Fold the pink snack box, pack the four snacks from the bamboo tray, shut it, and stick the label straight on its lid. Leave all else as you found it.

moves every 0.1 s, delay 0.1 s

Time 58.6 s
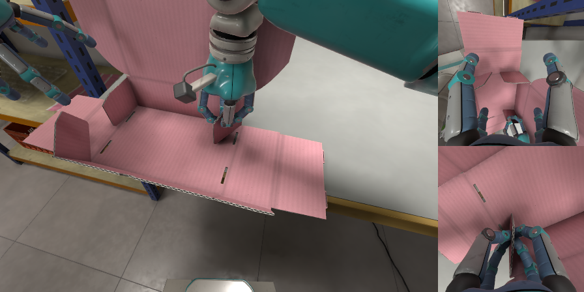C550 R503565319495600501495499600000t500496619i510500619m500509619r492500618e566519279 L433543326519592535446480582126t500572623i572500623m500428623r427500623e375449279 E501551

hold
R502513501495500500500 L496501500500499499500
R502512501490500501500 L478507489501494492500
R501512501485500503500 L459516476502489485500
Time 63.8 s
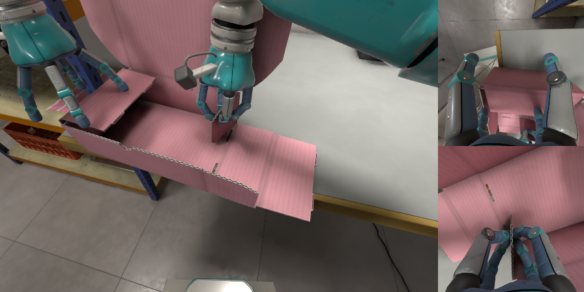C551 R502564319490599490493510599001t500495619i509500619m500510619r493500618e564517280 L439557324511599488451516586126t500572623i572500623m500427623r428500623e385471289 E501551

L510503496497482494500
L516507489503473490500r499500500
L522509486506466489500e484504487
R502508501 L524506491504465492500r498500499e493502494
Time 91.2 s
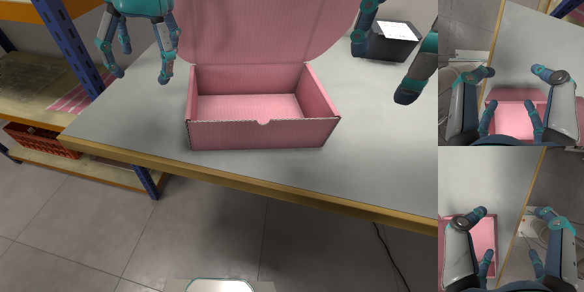C551 R549523297521598501433515427097t500443624i554500624m500554624r446500624e610463289 L471542328480598499428486568079t500550623i541500623m500458623r458500623e418467302 E501551

Rt500496499 Lt500492500i495500500m500505500r505500500
Rm500518500 L500499499t500489500i496500500m500504500r504500500
Rr491500499 Lt500496500i492500499m500507499r508500499
Rt500498500 Lt500484496i474500491m500526491r526500491
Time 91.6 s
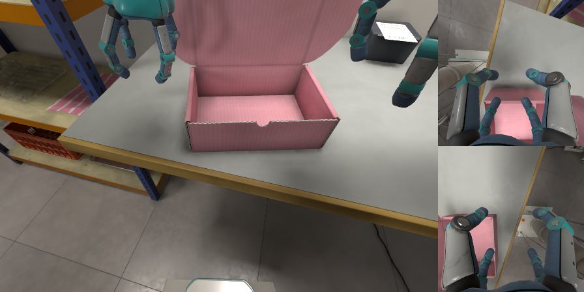C551 R549524297521598501433515427099t500443623i555500624m500555624r444500624e609463289 L471543328480598499428486568061t500539623i535500623m500465623r464500623e418467302 E501551

Lt500497500i498500500m500502500r502500500
Lt500486496i486500495m500514495r514500495 B500500503
Lt500503502i513500504m500487504r487500504 B500500509
Lm500490502 B500500517
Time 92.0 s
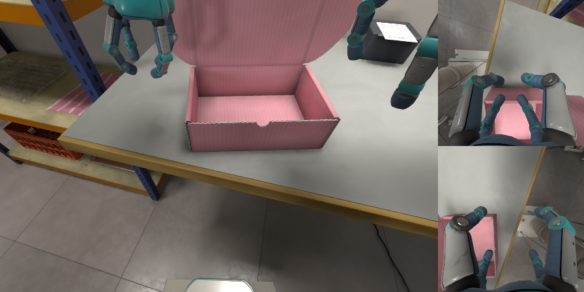C551 R549524297521598501433515427102t500442623i557500624m500557623r442500623e609463289 L471543328480598499428486568037t500529621i522500620m500478620r478500620e418467303 E501551

Lr488500503 B500500525
Li506500501 B500501531
L499499499 B500502537
R499499500 B500504543
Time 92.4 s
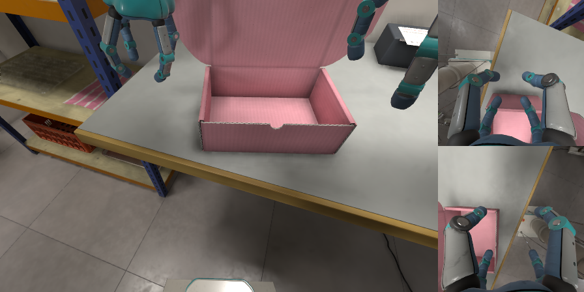C551 R549524297521598501433515427102t500442623i557500624m500557623r442500623e610463288 L471543328480598499428486568053t500533623i533500623m500467623r467500623e419467304 E501551

L499499500 B500505548
B500506553
B500508557
B500510562
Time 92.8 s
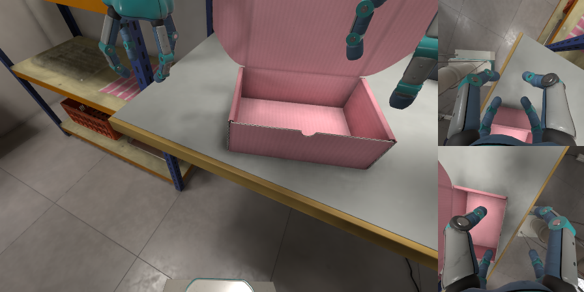C551 R549524297521598501433515427102t500442623i557500624m500557623r442500623e610463287 L470543328480598499428486568053t500534623i534500623m500467623r466500623e419467304 E501551

B501512567
R499499500 L499499500 B502514572
B502517574
B502519575
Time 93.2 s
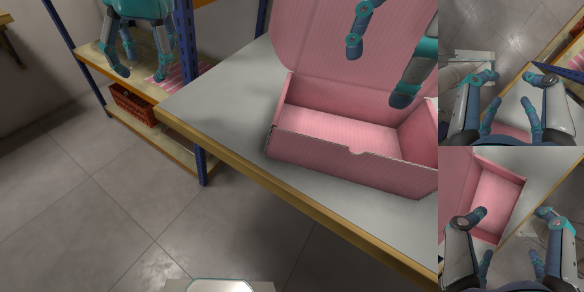C551 R548524297521598501433515427102t500442623i557500624m500557623r442500623e611463286 L470543328480598499428486568053t500534623i534500623m500467623r466500623e420467305 E501551

B503522576
B503525575
B502527573
L500499499 B502530574
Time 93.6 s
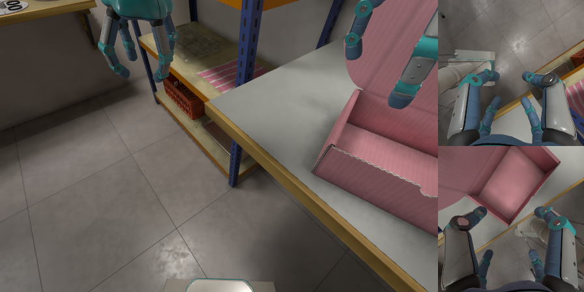C551 R548524297521598500433515427102t500442623i557500624m500557623r442500623e611463286 L470543328480598499428486568053t500534623i534500623m500467623r466500623e420467305 E501551

B502533575
R498499501500499500500 B501536571
B501539567
B501542566
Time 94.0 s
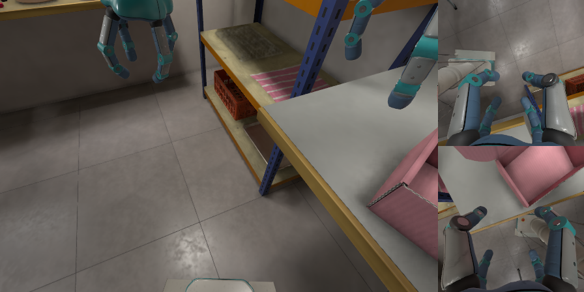C551 R548524297521598501434515426102t500442623i557500624m500557623r442500623e611463285 L470543328480598499428486568053t500534623i534500623m500467623r466500623e420467305 E501551

B500545560
B500548556
B500551552
B499554549
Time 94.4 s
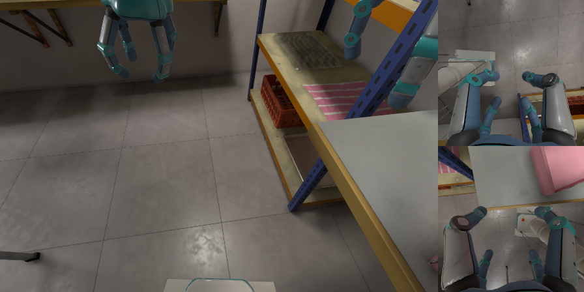C551 R548524297521598501434515426102t500442623i557500624m500557623r442500623e610463286 L470543328480598499428486568053t500534623i534500623m500467623r466500623e420467304 E501551

B499556546
B499559541
B498561536
B497564531
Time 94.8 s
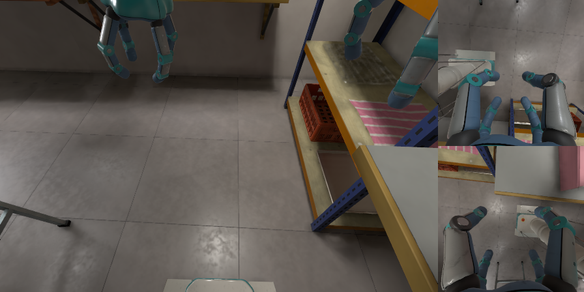C551 R548524297521598501434515426102t500442623i557500624m500557623r442500623e610463287 L470543328480598499428486568053t500534623i534500623m500467623r466500623e419467304 E501551

B498566528
B498566539
B499567543
B501569537
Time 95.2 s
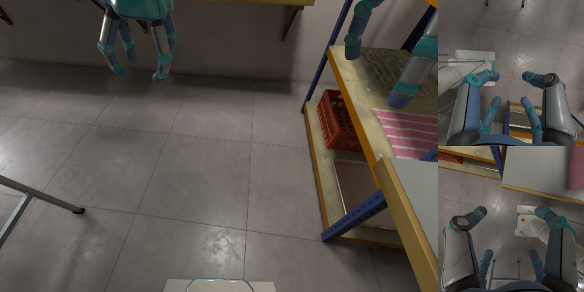C551 R548524297521598501434515426102t500442623i557500624m500557623r442500623e609463289 L470543328480598499428486568053t500534623i534500623m500467623r466500623e418467304 E501551

B503569536
B505571525
B508573495
R502500500500501500500 L502499501 B505573480
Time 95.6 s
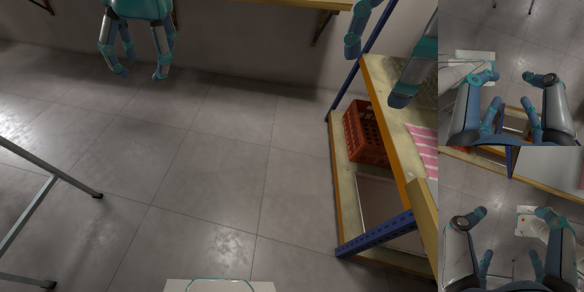C551 R548524297521598501434515426102t500442623i557500624m500557623r442500623e609463289 L470543328480598499428486568053t500534623i534500623m500467623r466500623e418467302 E501551

L503497498 B496574478
L503496495501500501500 B480570509
B468566529
B459565528
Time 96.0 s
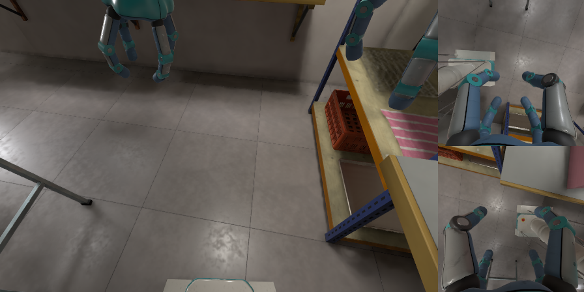C551 R548524296521598501433515427102t500442623i557500624m500557623r442500623e609463291 L470543328479598499428485568054t500534623i534500623m500467623r466500623e418467304 E501551

R501498499 B451564527
B445563527
L499498498 B441562527
B439560527
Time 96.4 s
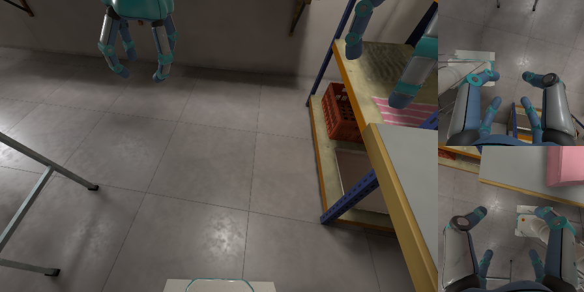C551 R548524297521598501433515427102t500442623i557500624m500557623r442500623e609463293 L470543328479598499428485568054t500534623i534500623m500467623r466500623e418467306 E501551

B440559527
B445558527
B451557527
R500500501 B460556527
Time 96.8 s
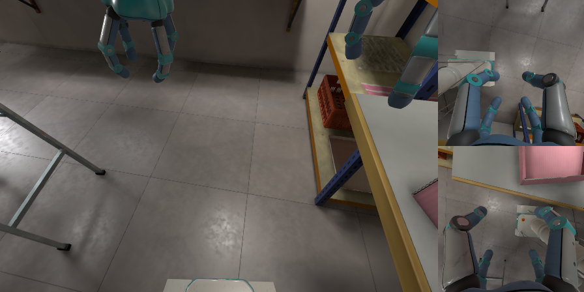C550 R548524297521598501433515427102t500442623i557500624m500557623r442500623e609463293 L470543328479598500428485568054t500534623i534500623m500467623r466500623e418467306 E501551

B470556527
B482556527
B494556526
B502556520
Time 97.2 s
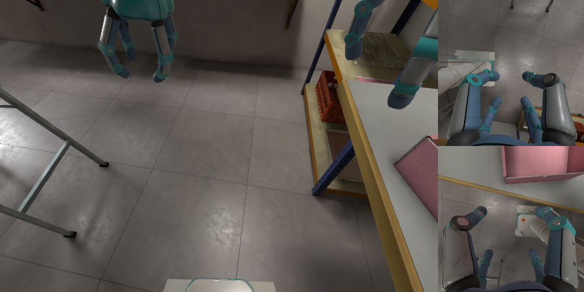C550 R548524297521598501433515427102t500442623i557500624m500557623r442500623e609463290 L470543328479598500428485568054t500534623i534500623m500467623r466500623e418467304 E501551

L499500502 B505556502
R500499500 B506557467
L504497498 B504557445
R504498496 L505497497 B502553456
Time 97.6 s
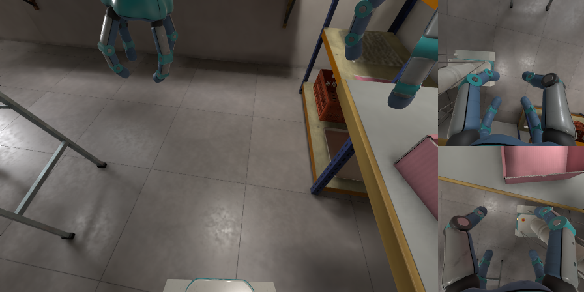C551 R549524297521598500433515427102t500442623i557500624m500557623r442500623e606463293 L470543328479598499428486568054t500534623i534500623m500467623r466500623e415467299 E501551

L499499499500500500500 B502549468
B503548452
R502500501 B503548433
B502545433
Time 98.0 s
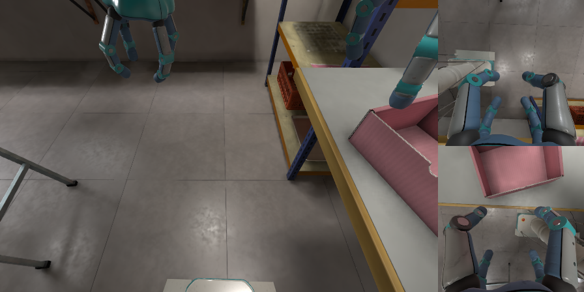C551 R549524297521598501433515427102t500442623i557500624m500557623r442500623e607463293 L471543328479598499428486568054t500534623i534500623m500467623r466500623e416467299 E501551

B501541444
B502539435
L501500501 B501538423
R503499499 B499537419
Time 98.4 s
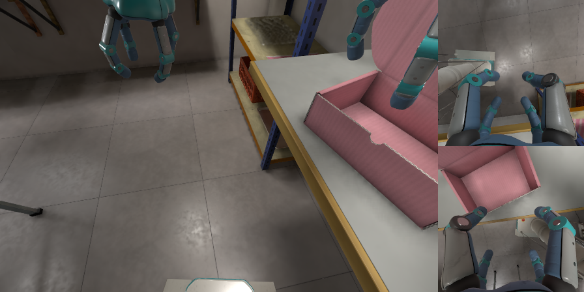C551 R549524297521598501433515427102t500442623i557500624m500557623r442500623e608463292 L471543328479598499428485568054t500534623i534500623m500467623r466500623e416467300 E501551

B496533433
B495529453
R498499501 B496526461
B496525468
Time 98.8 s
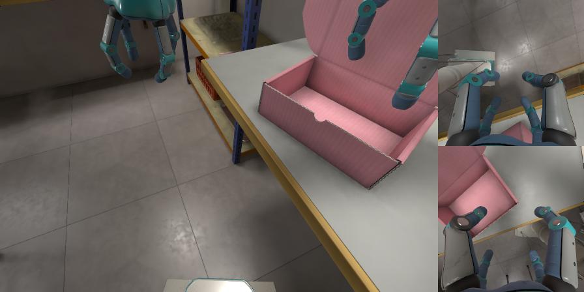C551 R549524296521598501433515427102t500442623i557500624m500557623r442500623e609463291 L471543328479598499428485568054t500534623i534500623m500467623r466500623e418467302 E501551

R500499500 B496524473
B496522488
L498498499
R499499500
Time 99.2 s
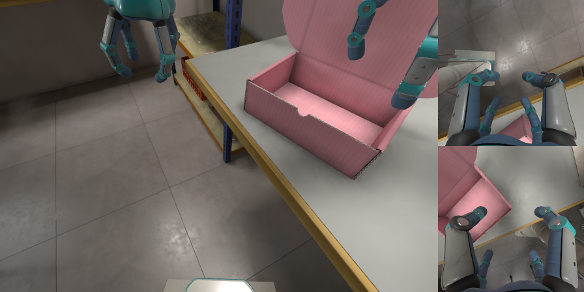C551 R549524297521598501433515427102t500442623i557500624m500557623r442500623e609463289 L471543328479598499428485568054t500534623i534500623m500467623r466500623e418467303 E501551

hold
hold
hold
hold
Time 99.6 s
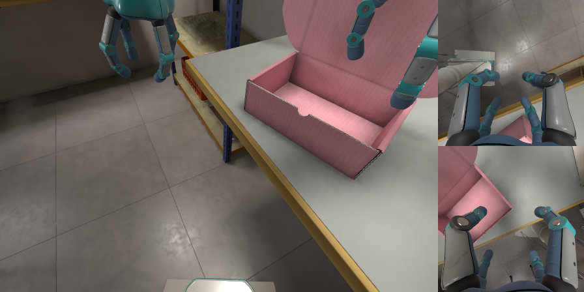C551 R549524297521598501433515427102t500442623i557500624m500557623r442500623e609463289 L471543328479598499428485568054t500534623i534500623m500467623r466500623e418467303 E501551

hold
B500500498
B500500486
B498500469
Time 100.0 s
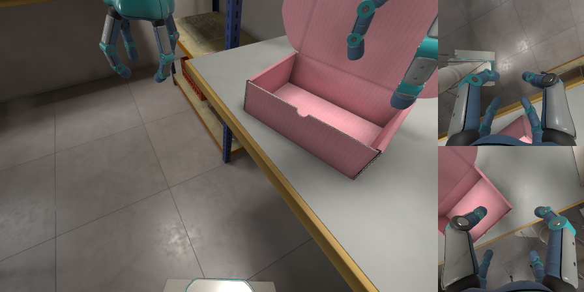C551 R549524297521598501433515427102t500442623i557500624m500557623r442500623e609463289 L471543328479598499428485568054t500534623i534500623m500467623r466500623e418467302 E501551

L501498498 B498499453
R502498497 B498497448
R501499500 L501499501 B499495450
B500494460
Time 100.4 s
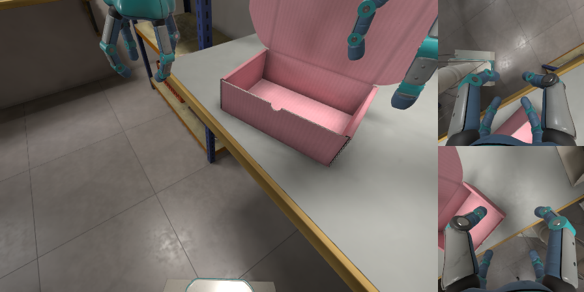C551 R549524297521598501433515427102t500442623i557500624m500557623r442500623e608463291 L471543328479598499428485568054t500534623i534500623m500467623r466500623e417467301 E501551

B501493480
L499499499
R498498499 L498498498
hold
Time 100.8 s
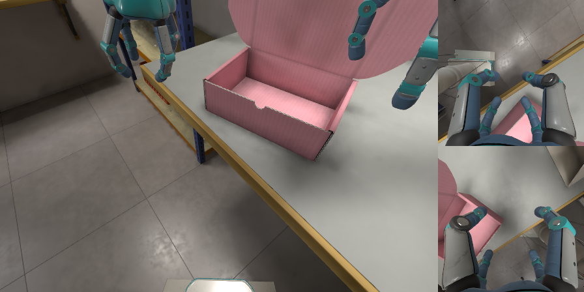C551 R549524297521598501433515427102t500442623i557500624m500557623r442500623e610463289 L471543328479598499428485568054t500534623i534500623m500467623r466500623e419467302 E501551

R500499499
hold
hold
hold
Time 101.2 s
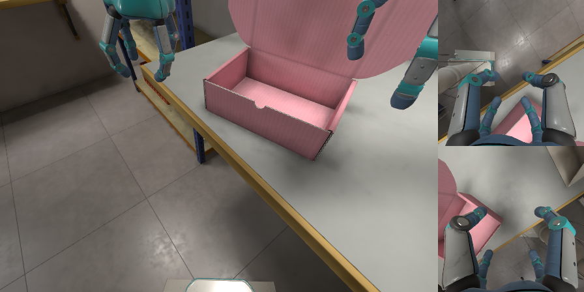C551 R549524297521598501433515427102t500442623i557500624m500557623r442500623e609463289 L471543328479598499428485568054t500534623i534500623m500467623r466500623e418467302 E501551

R517512504502513500500t500499500i502500500m500502500r499500500 B500500500
R533525509504527499500
R542530510505533499500
R541529510506532499500
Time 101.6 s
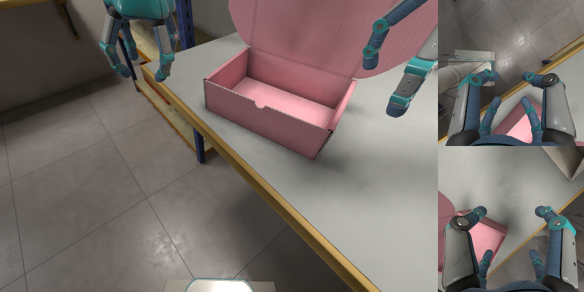C551 R558531299521598499417517446104t500441623i559500624m500559623r442500623e615465286 L471543328479598499428485568054t500534623i534500623m500467623r466500623e418467303 E501551

R541528509506532499500
R544525507506532499500
R550521503505532500500
R555516499505532500500
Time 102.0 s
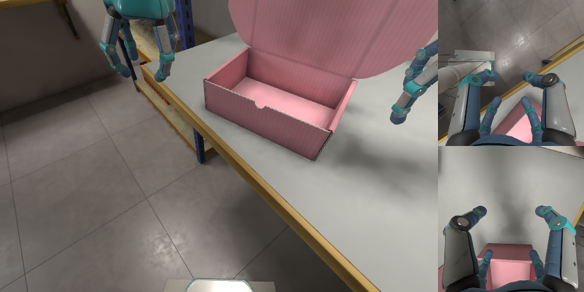C551 R576543303521598496403521492104t500441623i559500624m500559623r442500623e626470275 L471543328479598499428485568054t500534623i534500623m500467623r466500623e418467302 E501551

R558510494505530499500
R560504490505528499500
R561500488505527499500
R561499487504527499500
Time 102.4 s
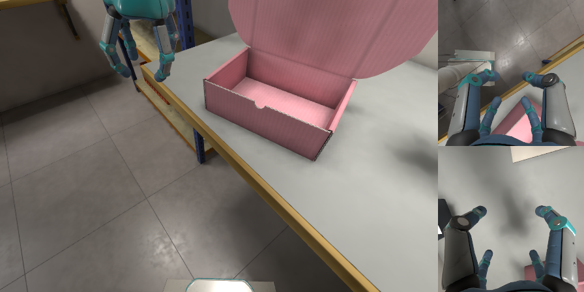C551 R602547300519598494409520536104t500441623i559500624m500559623r442500623e638468259 L471543328479598499428485568054t500534623i534500623m500467623r466500623e418467302 E501551

R561499487504526499500e514480464
R560499485504526499500e511479466
R559499480504526499500
R557501474504525499500
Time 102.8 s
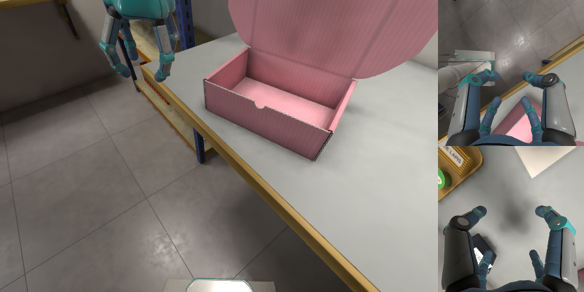C551 R628548294518598493431518570104t500441623i559500624m500559623r442500623e645460243 L471543328479598499428485568054t500534623i534500623m500467623r466500623e418467302 E501551

R553503467504523500500
R548503462504522500500
R543504456503520499500
R539506451503519499500
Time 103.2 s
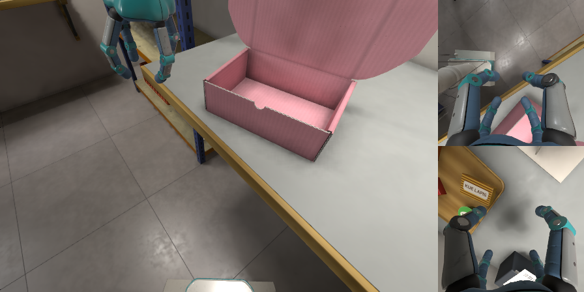C551 R650550280516599493459513590104t500441623i559500624m500559623r442500623e647452229 L471543328479598499428485568054t500534623i534500623m500467623r466500623e418467303 E501551

R537507449503518499500
R536507448503517500500
R535506448503517500500
R535506448502517499500
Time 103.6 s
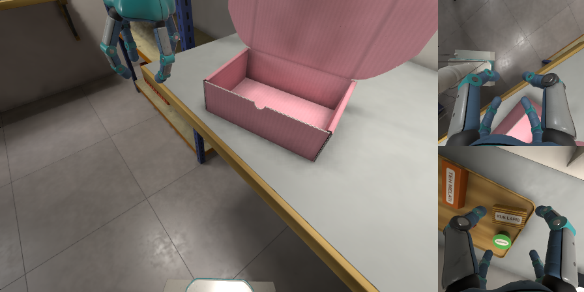C551 R666553258514599493484509598104t500441623i559500624m500559623r442500623e646445219 L471543328479598499428485568054t500534623i534500623m500467623r466500623e418467303 E501551

R535507448502517499500
R535507448503517500500
R534506449503516500500
R532505452502515499500
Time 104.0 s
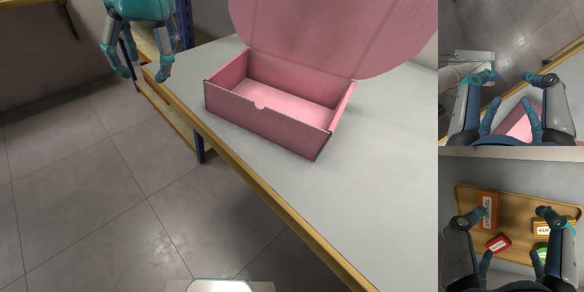C551 R681557236513599494509505599104t500441623i559500624m500559623r442500623e645442215 L471543328479598499428485568054t500534623i534500623m500467623r466500623e418467303 E501551

R521503469501510499500
R508501488501504500500
hold
hold
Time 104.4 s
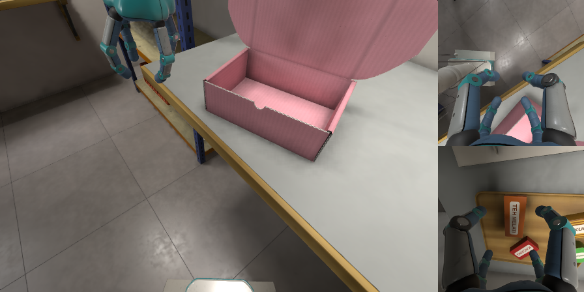C551 R688558225513599494521503598104t500441623i559500624m500559623r442500623e645444215 L471543328479598499428485568054t500534623i534500623m500467623r466500623e418467303 E501551

R497519498500501500500t500504500i498500500m500497500r503500500
R496536496500502500500t500513500i489500500m500489500r511500500
R498533497500502500500m500489500r511500500
R500519498i489500500m500489500r511500500
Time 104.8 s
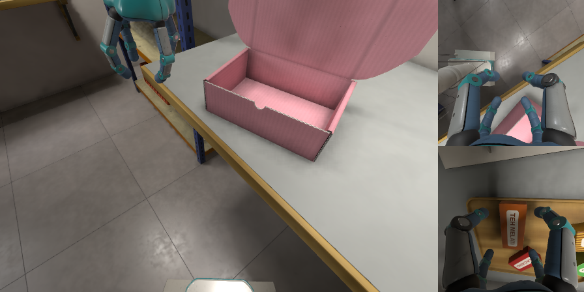C551 R687568225512599494522503597092t500448623i554500624m500554623r447500623e647450217 L471543328479598499428485568054t500534623i534500623m500467623r466500623e418467303 E501551

R500508499t500504500i489500500m500488500r512500500
Rt500502500i489500500m500488500r512500500
R500500500t500504500i489500500m500488500r512500500
Rt500506500i488500500m500501500r512500500
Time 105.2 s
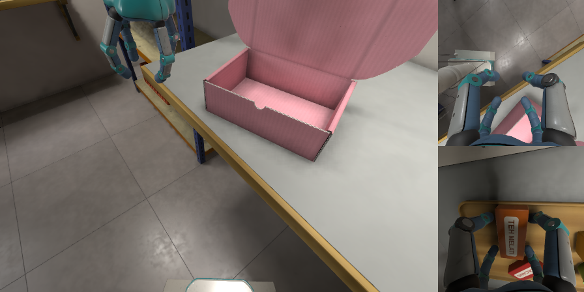C551 R687572224512599494523503597073t500455623i542500624m500541623r460500623e648455219 L471543328479598499428485568054t500534623i534500623m500467623r466500623e418467303 E501551

Rt500511500r502500500
Rt500512500i501500500r500500499
Rt500507500i497500499m500499500r503500499
Rt500502499i490500497m500491499r510500498
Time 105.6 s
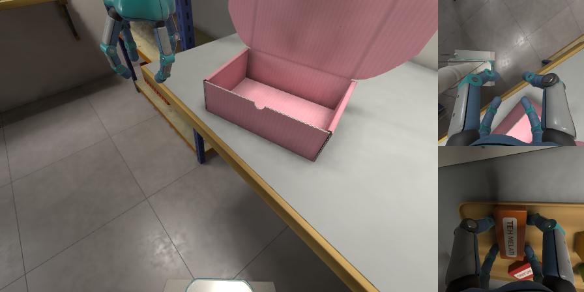C551 R687572224512599494523503597067t500462624i539500624m500543623r462500623e648455219 L471543328479598499428485568054t500534623i534500623m500467623r466500623e418467303 E501551

Rt500505498i482500495m500484497r514500497
Rt500510497i479500494m500481496r517500496
Rm500484497
Ri481500495m501485497
Ri482500496m501485497r515500496
Rm501485497
R500496499
R500480499
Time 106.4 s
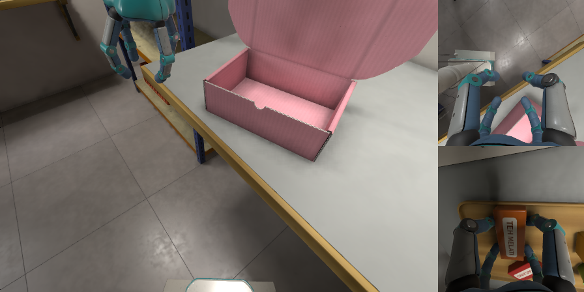C551 R687572224512599494523503597064t500462623i537500623m500540623r465500623e648455219 L471543328479598499428485568054t500534623i534500623m500467623r466500623e418467303 E501551

R499462501
R493450510500497500500i482500495m501485497
R485450521500494500500m502485497r515499496e486463480
R476466537500491500500m502485497r515499496
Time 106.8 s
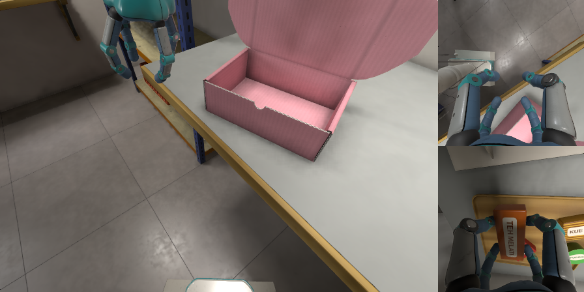C551 R685556227513599494520504598064t500462623i537500623m500540623r465500623e645444215 L471543328479598499428485568054t500534623i534500623m500467623r466500623e418467303 E501551

R467485549500488501500m502485497r515499496
R463495555500486501500i482499495m502485497r515499496
R463497556500486500500i482499495m502485497r515499496
R463497555500486500500i482499495m502485497r515499496
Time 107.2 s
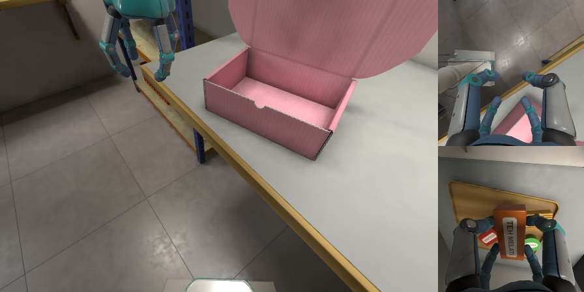C551 R671549248513599496502504600064t500462623i537500623m500540623r465500623e643437212 L471542328479598499428485568054t500534623i534500623m500467623r466500623e418467303 E501551

R463497555500486500500i482499495m502485497r515499496
R462497555501485500500i482499495m503485497r515499496
R461497554501485500500i482499495m503485497r515499496
R457497551500484501500i482499495m503485497r515499496
